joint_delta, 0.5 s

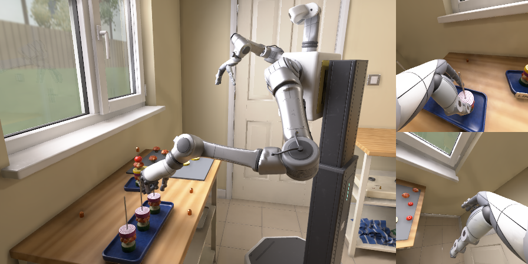R joints 91 50 -58 111 -111 96 -104, 559 -58 429, 0 0 -100, 100 0 0, 104, tips 9 -10 133, 25 112 135, 7 113 135, -11 113 131. L joints -38 40 29 115 29 -53 70, 301 702 102, 39 -16 -91, -38 -93 0, 33, tips 12 -12 134, 16 -74 136, 7 -48 72, -11 -45 64. Torso joints 787. Base. Camera -397 1192 536, 67 -70 -26, -73 -69 -1

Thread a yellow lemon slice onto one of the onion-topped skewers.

R499500499500499499500500 L476577564619553376581521t499510500i500479500m500501508r500502507 T501 B500500500
